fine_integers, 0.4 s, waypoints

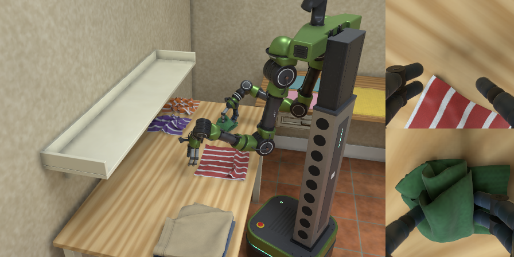R 507 18 38, 9 31 -95, -25 -91 -32, 53, tips 0 -36 146, 12 34 147, -12 34 146. L 373 529 86, 14 18 -97, 80 -61 0, 60, tips 0 39 145, 12 -38 146, -12 -38 146. Base. Camera -659 1669 1182, 57 -64 -51, -76 -65 -2
50703,1826,3771,-27933,3787,-630,5267,0,-3552,14560,1152,3426,14681,-1151,3423,14639,37341,52854,8630,-27107,-13447,-3188,6001,0,3903,14527,1152,-3801,14624,-1151,-3815,14609,0,0,0

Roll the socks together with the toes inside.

50593,1185,3796,-28428,3863,-487,6598,0,-4308,14559,1152,4169,14681,-1152,4172,14639,37334,52849,8638,-27110,-13449,-3187,6038,0,3954,14528,1151,-3818,14620,-1152,-3850,14612,10,-14,-3
